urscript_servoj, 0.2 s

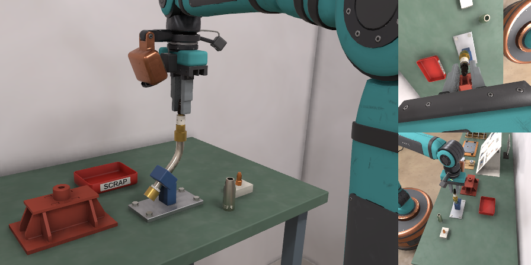R joints 11 -2 95 0 87 -105, 632 -112 1024, 0 0 -100, -100 -7 0, 22. Camera -84 340 1222, 78 -55 -29, -56 -82 3
servoj([0.1939, -0.0265, 1.6530, 0.0022, 1.5151, -1.8361])
rq_move(205)

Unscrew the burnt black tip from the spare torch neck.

servoj([0.1952, -0.0266, 1.6516, 0.0037, 1.5160, -1.2530])
